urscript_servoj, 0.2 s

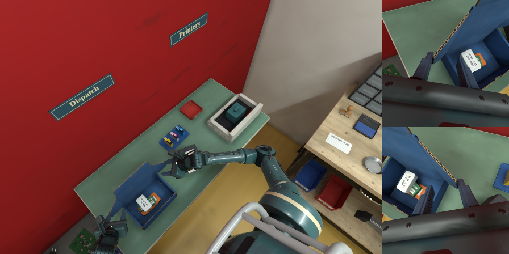R joints 42 42 -54 110 42 -57 -158, 532 -114 154, 59 41 -70, 57 -82 0, 47. L joints 69 58 -89 108 55 -32 -155, 536 169 151, 58 -45 -68, -63 -78 -1, 47. Torso joints 501. Base. Camera 192 82 1141, 35 -39 -85, -73 -68 0
servoj([0.7319, 0.7418, -0.9364, 1.9204, 0.7411, -1.0001, -2.7652]) # right
rq_move(146) # right
servoj([1.2095, 1.0116, -1.5604, 1.8847, 0.9654, -0.5634, -2.7125]) # left
rq_move(147) # left
set_torso([0.501])
set_base([0.000, 0.000, 0.0000])

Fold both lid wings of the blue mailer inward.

servoj([0.7276, 0.7408, -0.9382, 1.9328, 0.7402, -0.9984, -2.7596]) # right
rq_move(147) # right
servoj([1.2064, 1.0136, -1.5590, 1.8986, 0.9599, -0.5625, -2.7052]) # left
rq_move(148) # left
